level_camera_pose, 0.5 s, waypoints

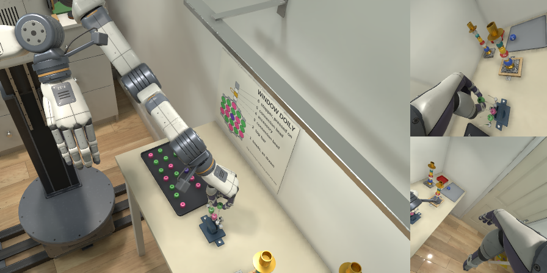R -216 601 522, 0 100 0, 47 0 -88, 96, tips 15 -12 123, 21 106 124, 4 106 125, -13 107 122, -28 104 102. L 93 911 572, 0 100 0, -96 0 27, 5, tips 15 -33 124, 16 -60 126, 7 -45 63, -11 -42 56, -22 -42 51. Camera 1095, 4 74 67, 100 -6 0
R446650381500600500547500412096t500500500i500500500m500500500r500500500l500500500 L523728393500600500404500527005t500500500i500500500m500500500r500500500l500500500

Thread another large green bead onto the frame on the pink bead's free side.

L523731393500600500404500527000t501489496i502511497
